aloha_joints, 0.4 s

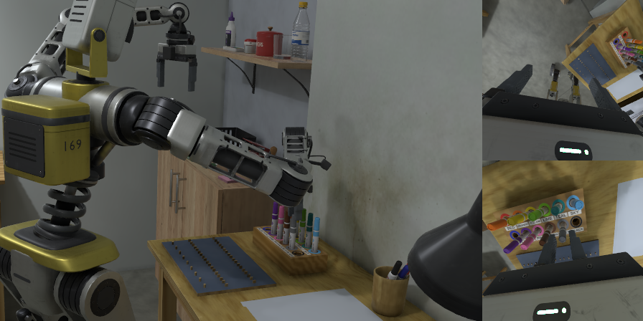R joints 53 47 -50 90 61 -98 63, 495 -306 899, 7 -5 -100, -53 -85 0, 25. L joints 130 22 -112 71 -54 98 -136, 488 129 1200, 0 0 -100, 0 -100 0, 110. Torso joints 429. Base. Camera -841 -1046 1400, 80 55 -23, 58 -81 6
[2.263, 0.380, -1.949, 1.234, -0.945, 1.706, -2.368, 1.00, 0.923, 0.826, -0.870, 1.574, 1.063, -1.709, 1.108, 0.23, 0.429, 0.000, 0.000, 0.000]

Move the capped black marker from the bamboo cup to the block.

[2.263, 0.379, -1.949, 1.233, -0.945, 1.706, -2.368, 1.00, 0.970, 0.929, -0.772, 1.621, 1.171, -1.797, 1.084, 0.20, 0.429, 0.000, 0.000, 0.000]
